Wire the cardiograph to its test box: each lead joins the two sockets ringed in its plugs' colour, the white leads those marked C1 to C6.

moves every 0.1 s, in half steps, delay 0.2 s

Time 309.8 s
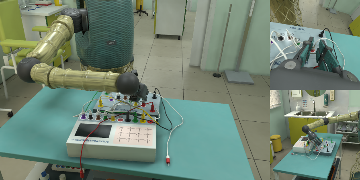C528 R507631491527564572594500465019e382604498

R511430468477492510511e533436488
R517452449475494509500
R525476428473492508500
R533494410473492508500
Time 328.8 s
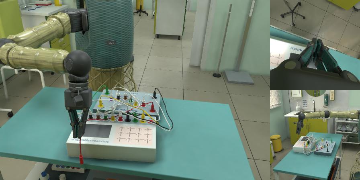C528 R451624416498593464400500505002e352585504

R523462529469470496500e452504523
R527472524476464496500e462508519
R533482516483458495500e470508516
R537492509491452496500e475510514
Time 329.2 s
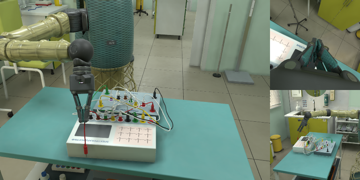C528 R455615422510582443401500483002e343585508

R536496506494450498500e483510510
R538500507497450497500e494510504
R541502506497450497500e494510504
R541500506497450497500e503512499
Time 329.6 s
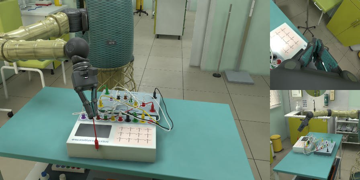C528 R463613424531577445413499450002e339587510

R539498505497450497500
R539500505498450495500
R539498505498450495500
R538500507500450496500
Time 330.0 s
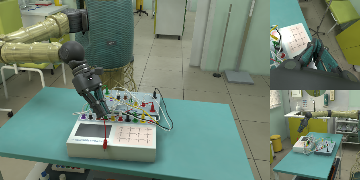C528 R471613425551575458438499422002e340589509

R538500507500450496500e534524486
R538500507498450495500e542526483
R536500506498452495500e544524483
R532498507499458497500e546518482
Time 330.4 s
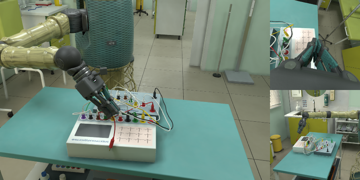C528 R480613427566573480471501404002e347593506

R527498507499464497500
R522500505499474497500
R514500503500484500500
R506500502500492500500
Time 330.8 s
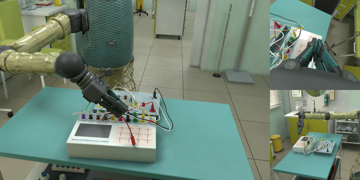C528 R486613428571571500500500400002e356597503

hold
hold
hold
R498502504500492500500
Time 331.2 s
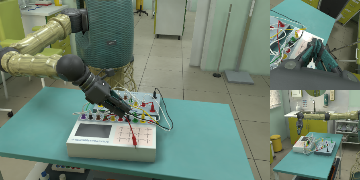C528 R487613428571570504506500400002e358597503

R496506505500484500500
R493512508500474500500
R492518510499466502500
R487522510499460502500
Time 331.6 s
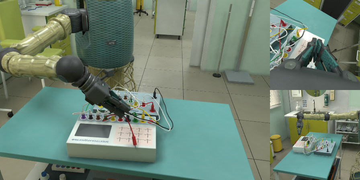C528 R486615429570570512517500401002e360598502

R484526508500460500500
R476534501501468498500
R468542493503478499500
R467544491503486499500
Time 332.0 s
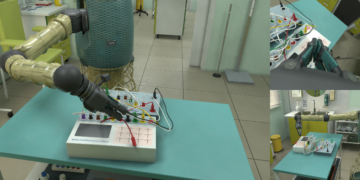C528 R482621430565570530543500410002e366600501

R470544488500490500500
R475540488500496500500
R480538492501498498500
R483532493
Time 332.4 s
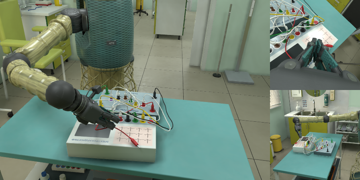C528 R476629428563569536550500413002e366604501

R490524494
hold
R500502500
hold
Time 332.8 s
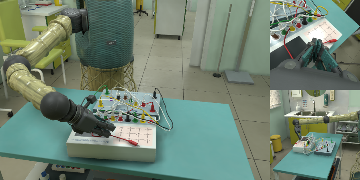C528 R473636426563568537550500414002e366606502

hold
hold
hold
R495496507
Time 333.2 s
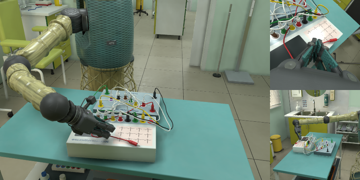C528 R473636426563568537550500414002e366606502

R487492512
R480490518
R476492521e471510512
R475500520e471514514
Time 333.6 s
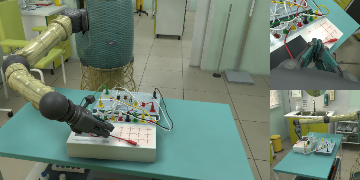C528 R471634428563568537550500414002e362606503

R477506519e471508512
R481506514
R487506512
hold
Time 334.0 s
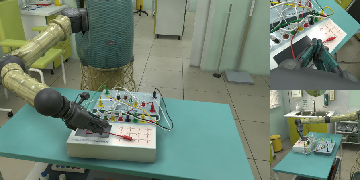C528 R466635432563568536550500413002e356608505

hold
R500500500
hold
R499500502500500500532
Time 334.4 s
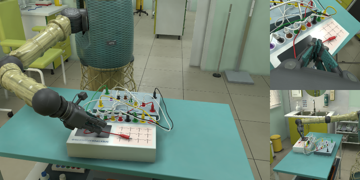C528 R464635433563568537550500414002e355608506

hold
hold
hold
R502496501
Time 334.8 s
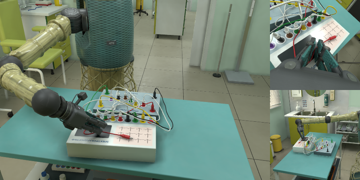C528 R464636433563568537550500414030e354608506

R500486500
R496474498
R495460496500502500500
R495450496500506500500
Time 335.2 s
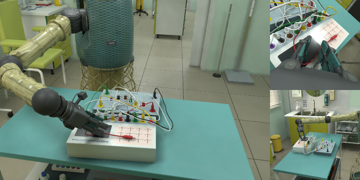C528 R464634433563568537550500414034e354607506

R499458497499516502500
R503474497498526506500
R506488496496540509500
R509496495495552511500
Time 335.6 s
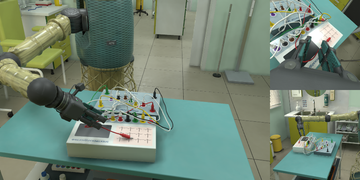C528 R463625432565569531543500410034e350603507

R512500496497562512500e452488521
R514500497499570513500
R514502497500572515500
R512500496503570514500
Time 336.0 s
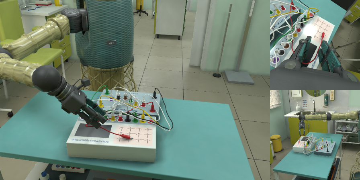C528 R466625431564576498496501400034e340599511

R514500497505570513500e502468494
R512502496507572514500e521472485
R512502496507572514500e529472482
R514500497510574513500e545474475
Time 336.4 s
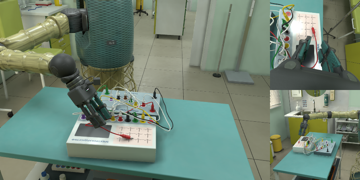C528 R468625430547583471446501416034e340591510

R512500498513574512500e557478472
R513502499513574510500
R513502499514576508500
R513502499515574506500
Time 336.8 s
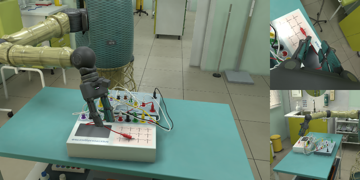C528 R470625429524588460413501450034e351586504

R513500499516574502500e573494474
R512500498517576501500e574496477
R513502501518574499500e570502481
R514500502516574498500
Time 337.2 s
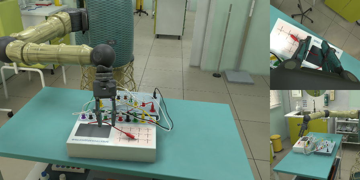C528 R473626429497594465401501511034e366584499

R514504502515574495500
R515502500514574493500
R513500499513574490500e541482491
R514500502511574489500e531470493
